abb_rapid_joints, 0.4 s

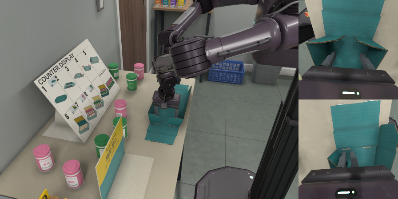R joints 74 24 -104 85 -67 -13 62, 455 -92 16, 0 0 -100, -100 3 0, 13. L joints 79 30 -113 94 -53 -7 60, 433 81 15, 0 -17 -99, 100 -2 0, 76. Torso joints 842. Base. Camera 295 965 712, 20 -80 -57, -97 -24 0
T_ROB_R: MoveAbsJ [73.9,24.3,-104.5,84.8,-67.3,-12.6,61.6], vmax, fine, tool0;
T_ROB_R: g_MoveTo 12.6;
T_ROB_L: MoveAbsJ [78.6,29.9,-113.3,93.5,-53.0,-7.0,60.2], vmax, fine, tool0;
T_ROB_L: g_MoveTo 75.6;
Set_torso [841.6];
Set_base [0.0,0.0,0.0];

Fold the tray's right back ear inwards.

T_ROB_R: MoveAbsJ [78.6,28.9,-102.3,92.9,-72.5,-10.6,65.2], vmax, fine, tool0;
T_ROB_L: MoveAbsJ [77.7,29.7,-113.8,92.6,-51.7,-7.3,59.4], vmax, fine, tool0;
Set_torso [840.6];
Set_base [-0.1,0.0,0.0];
